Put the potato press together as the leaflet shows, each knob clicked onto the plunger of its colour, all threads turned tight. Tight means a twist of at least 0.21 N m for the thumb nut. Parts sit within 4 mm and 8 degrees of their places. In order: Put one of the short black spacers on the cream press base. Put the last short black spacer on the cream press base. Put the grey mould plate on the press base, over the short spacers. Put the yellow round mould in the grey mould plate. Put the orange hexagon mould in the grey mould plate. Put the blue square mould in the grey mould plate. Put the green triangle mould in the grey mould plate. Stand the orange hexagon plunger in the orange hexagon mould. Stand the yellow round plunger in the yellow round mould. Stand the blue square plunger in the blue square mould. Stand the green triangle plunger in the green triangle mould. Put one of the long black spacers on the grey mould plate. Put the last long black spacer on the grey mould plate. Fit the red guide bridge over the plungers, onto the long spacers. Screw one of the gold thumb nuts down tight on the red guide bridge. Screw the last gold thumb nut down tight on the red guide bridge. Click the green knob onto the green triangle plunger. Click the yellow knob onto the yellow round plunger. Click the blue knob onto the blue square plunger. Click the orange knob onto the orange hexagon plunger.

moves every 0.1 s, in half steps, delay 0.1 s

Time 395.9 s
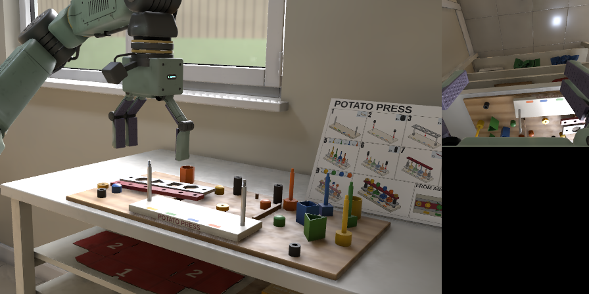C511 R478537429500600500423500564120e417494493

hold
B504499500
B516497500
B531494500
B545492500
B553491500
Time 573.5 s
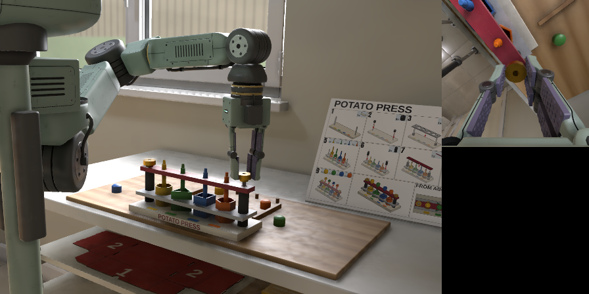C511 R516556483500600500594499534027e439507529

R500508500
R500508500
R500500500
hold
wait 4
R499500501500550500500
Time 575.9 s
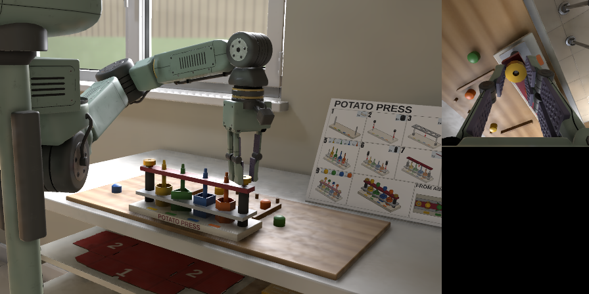C511 R517557483500600501406501467027e444517532

R497500500500620500500e499498499
R497500500501618501500e500500500
R497500500501622501500e501502501
R497500500501618501500e496492498
R497500500501622501500e500500500
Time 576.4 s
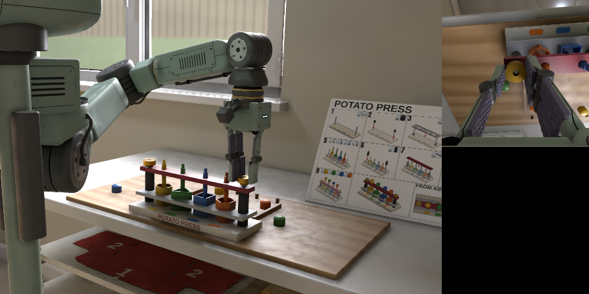C511 R517557483501600500429500570027e444518532

R497500500501620501500e501504501
R499500501501620501500e510518505
R499500501503614500500e510520505
R499500501503572500500
Re500498500
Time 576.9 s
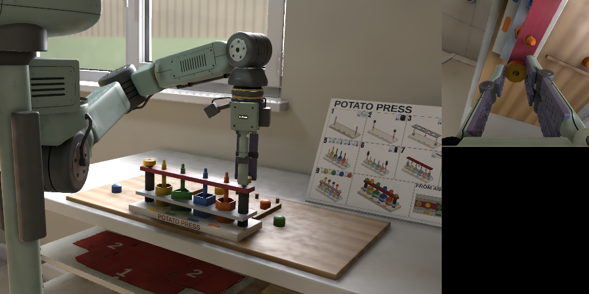C511 R517557483500600500526500597027e445520533

hold
hold
R499500501500450500510
R499500501500400500507
R499500501501382501500e473438481
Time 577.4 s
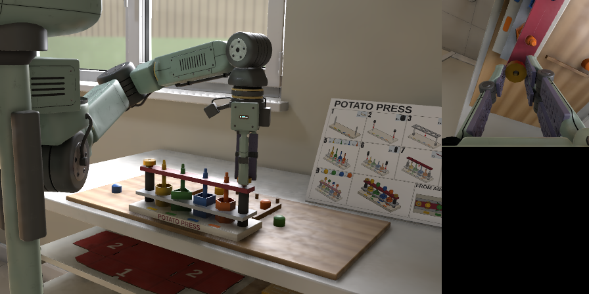C511 R517557483500600500506500600029e444519533

R500500500500380500500
R501500501501378499500e487466488
R500500500500380500500e499496499
R500500500499380499500e500500500
R500500500499380499500e500502500
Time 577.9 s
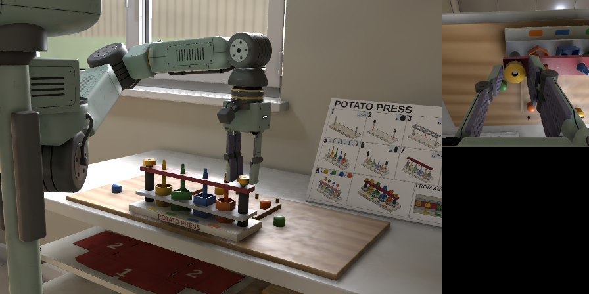C511 R516558483500600500412500548034e440508529

R500498500500382500500e503506503
R501500501500382500500e501502501
R501500501500380500500e499496499
R500500500500380500500e501504501
R500500500500380500500e496496498
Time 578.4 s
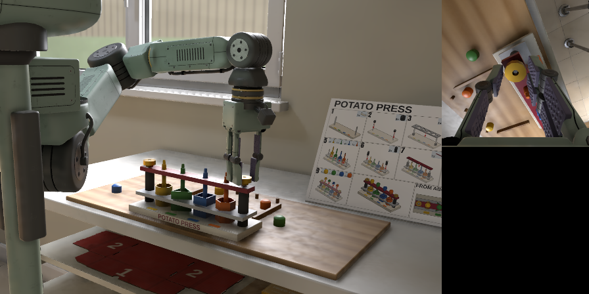C511 R517557483500600501418500443034e440508529

R500500500499380499500e496494498
R499500501500380500500e499502501
R500500500500378500500e500500500
R500500500500378500500e499498499
R499498499500382500500e500504503
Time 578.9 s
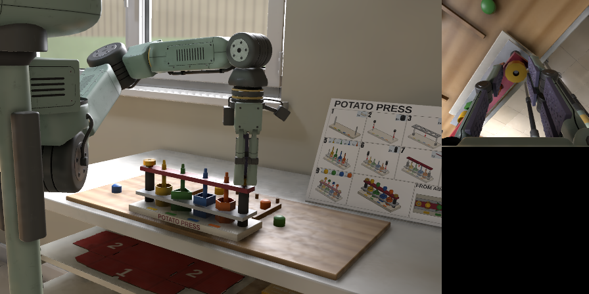C511 R517557483500600500516500401034e440508529

R499500499500380500500e500504503
R500502500500380500500e499496499
R500500500500378500500e500500500
R500498500500380500500e503508503
R500500500500382500500e499496499
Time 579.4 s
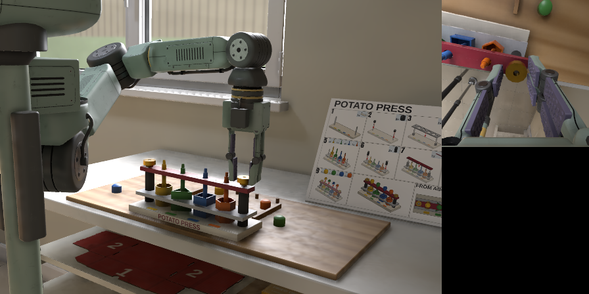C511 R516557483500600500596500471034e440508529

R500502500500394500486e495488497
R500500500501476499500e505514506
R500500500500570500500
R499500499499614501500
R497500497500620500500e516540512
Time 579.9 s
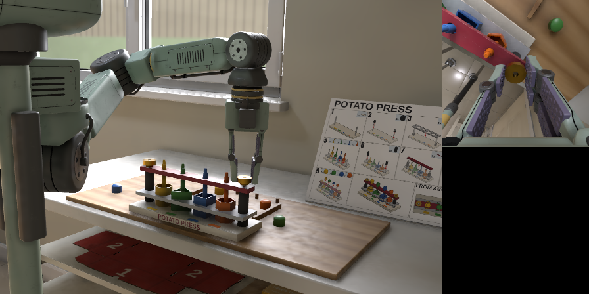C511 R517557483501600500598500480027e442515532

R497500497501624501500e512526508
R496500498501622501500e504506502
R496502498500624503490e497498500
R496502498500624503500e500500500
R497502500501622501500e500500500
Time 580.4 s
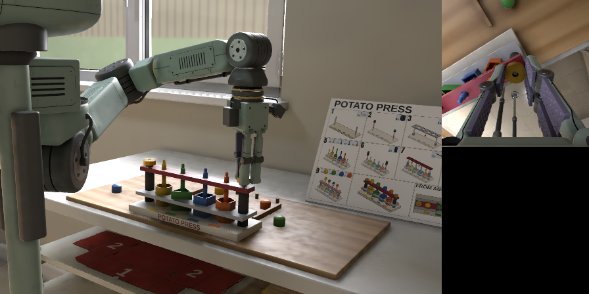C511 R517557483501600500534500406027e443517532

R496502501501622501500e501498499
R496502501503622503500e501498499
R496502501503624503500e501496499
R496502501503620500500e500500500
R497502503503624500500e499496499
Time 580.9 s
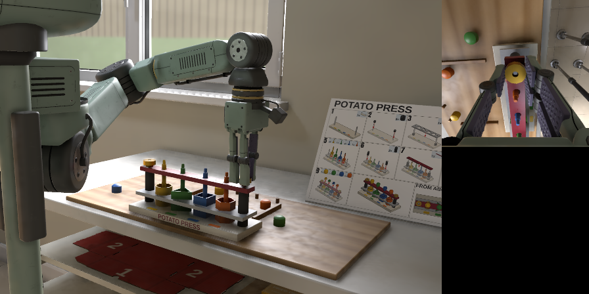C511 R517557483501600500430500428027e444517532

R497502503503622500500e501500499
R497502503503624500500e501500499
R498502504503622500500e497492497
R500502503503620500500e500498500
R500502503503624500500e501502501
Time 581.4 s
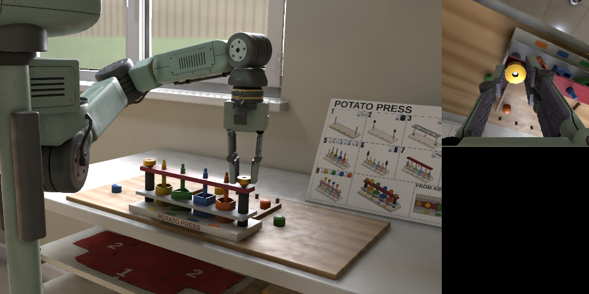C511 R517557483500600500405500531027e443517532

R500502503503624500500e499494499
R500502503503622500500e500500500
R501502501501622499500e500502500
R501502501501622499500
R501502501503614500500e519534507
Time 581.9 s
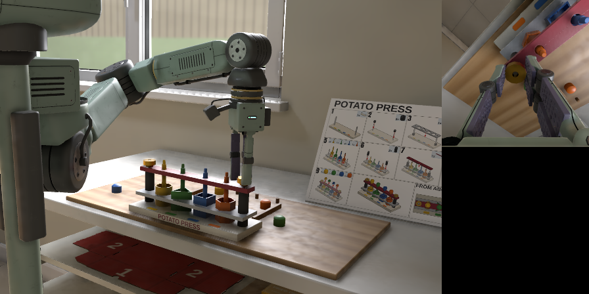C511 R516557483500600500487500599027e444518533

R501500501503574500500
R501500499501526499500
hold
hold
R501500499500450500510
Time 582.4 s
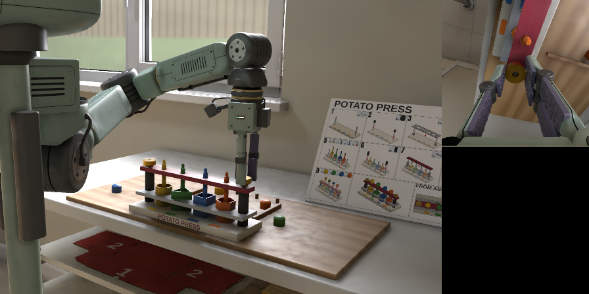C511 R516557483500600500530500595027e446523534

R501500499500400500507
R500500500501382499500e473440484
R501500501501380499500
R500500500499382499500e480458486
R500500500499382499500e488478492
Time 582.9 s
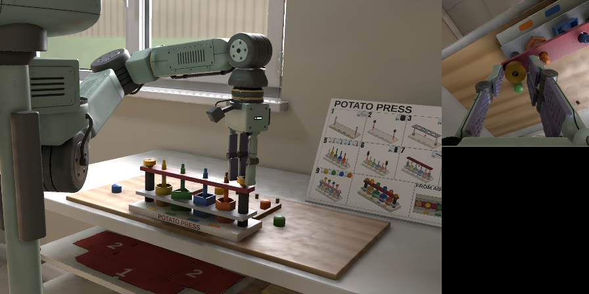C511 R517558483500600501434500576034e441510530

R499500501500378500500e495492497
R501500501500378500500e499496499
R501500501499378499500e497498500
R500500500499382499500e500504503
R499500501500382500500e501504501
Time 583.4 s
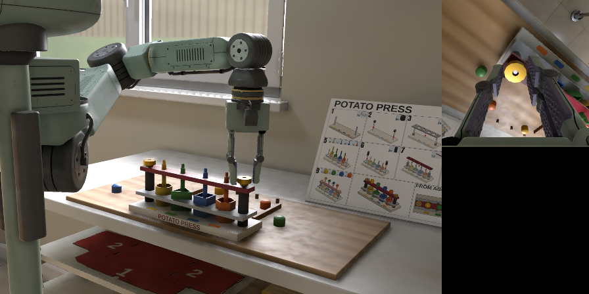C511 R517558483500600500401500484034e440508529

R500500500500378500500e500500500
R500500500500380500500e501504501
R500500500500380500500e499496499
R500500500500380500500e495492497
R500500500500382500500e499502501
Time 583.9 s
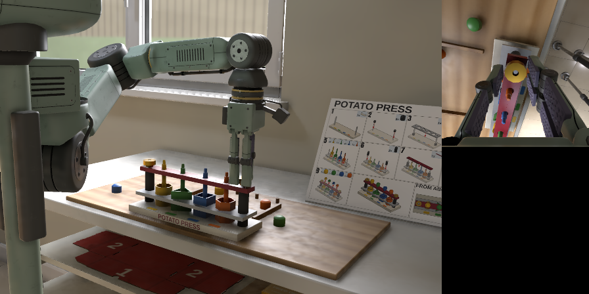C511 R517558483500600501482501402034e440508529

R500500500499378499500e500506503
R500500500500380500500e497496500
R497500500500380500500e500500500
R499500499500378500500e503506503
R500500500500380500500e500500500
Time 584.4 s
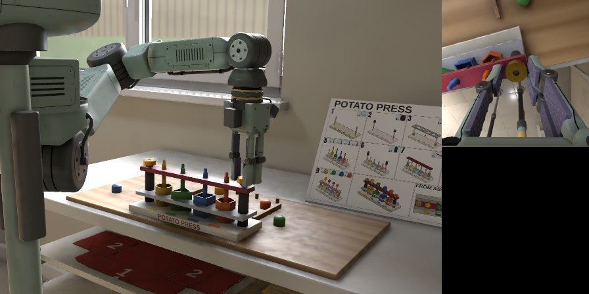C511 R516558483500600500574500433034e440508529

R500500500500380500500e500500500
R500500500500382500500e503506503
R500500500500396500486e500500500
R500500500500478500500
R500500500500568500500
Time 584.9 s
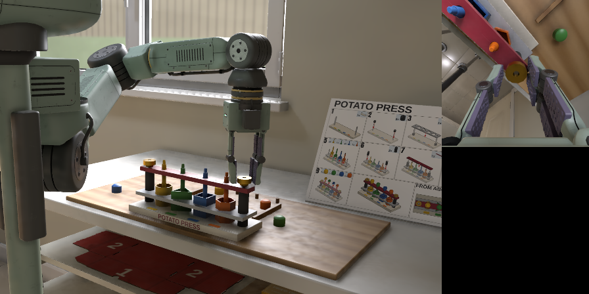C511 R516558483500600501597500525031e440509530

R500500500500612500500e524558518
R500500500500622500500e515534511
R500500500500622500500e507516505
R500500500500620500490e501504501
R500500500501618501500e499494499
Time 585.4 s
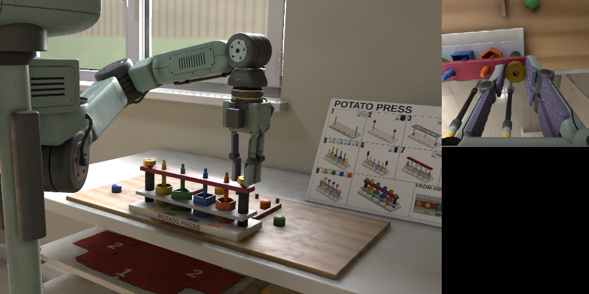C511 R517558483500600500572500430027e443517532

R500500500501622501500e501502501
R499500499500622500500e500502500
R499500499501620501500e501502501
R499500499501618501500e503500500
R497500500501622501500e499494499
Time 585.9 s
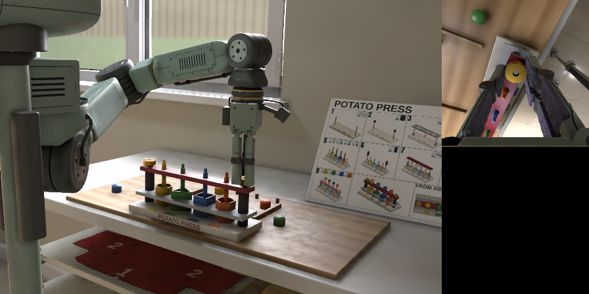C511 R517558483500600500457500410027e444518533

R497500500501620501500e503502500
R497500500501618501500e503502500
R497500500501620501500e496490498
R497500500501622501500e500500500
R497500500501620501500e500500500
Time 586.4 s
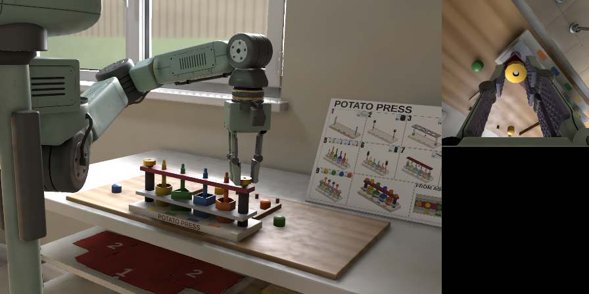C511 R517558483500600500400500500027e444518532

R497500500500620500500e496494498
R499500501500620500500e499502501
R499500501501620501500e500498500
R499500501503620500500e501504501
R499500501503620500500e500500500
